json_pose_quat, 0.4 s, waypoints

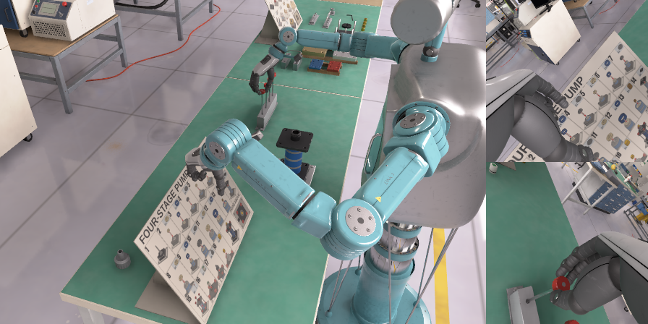R 573 -351 962, 0 -1 -100, 75 66 -1, 17, tips 15 31 124, 24 63 125, 6 63 126. L 506 386 1108, -5 -13 -99, -94 34 0, 44, tips 15 -6 124, 15 -87 125, 6 -44 74. Base. Camera 191 1106 1783, 24 -75 -62, -95 -30 0
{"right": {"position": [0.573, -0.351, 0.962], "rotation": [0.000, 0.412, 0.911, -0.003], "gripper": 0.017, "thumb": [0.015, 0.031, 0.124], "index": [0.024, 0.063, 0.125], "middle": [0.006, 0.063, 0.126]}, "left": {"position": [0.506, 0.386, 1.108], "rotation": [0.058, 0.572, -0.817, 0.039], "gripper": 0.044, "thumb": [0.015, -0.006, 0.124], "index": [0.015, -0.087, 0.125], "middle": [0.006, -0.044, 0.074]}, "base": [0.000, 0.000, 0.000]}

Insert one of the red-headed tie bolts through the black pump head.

{"right": {"position": [0.573, -0.350, 1.014], "gripper": 0.002, "thumb": [0.016, 0.042, 0.121], "index": [0.023, 0.058, 0.124], "middle": [0.006, 0.057, 0.123]}, "left": {"middle": [0.006, -0.043, 0.074]}}
